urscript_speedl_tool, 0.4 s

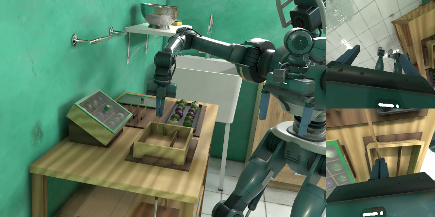R 26 442 1354, 0 100 1, 100 0 -5, 2. L 333 288 892, 0 100 0, -61 0 79, 110. Base. Camera 1318, 3 30 95, 100 -9 0

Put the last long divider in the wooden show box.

speedl(in_tool([-0.126, 0.017, 0.005, -0.01, 0.00, -0.05]), a=5) # right
rq_move(255) # right
speedl(in_tool([0.000, 0.000, 0.000, 0.00, 0.00, 0.00]), a=5) # left
rq_move(0) # left
set_base([0.000, 0.000, 0.000])
